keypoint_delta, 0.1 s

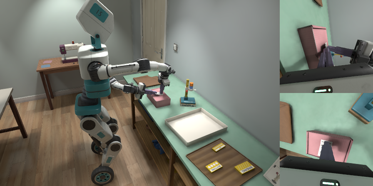R 165 813 1462, -9 97 24, 33 26 -91, 0. L 111 810 1446, 88 34 33, 32 -94 12, 0. Base. Camera 896, -1 49 87, 100 2 0

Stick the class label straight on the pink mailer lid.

R500508500500500500500500500 L500499500499505500501497501 B500500500
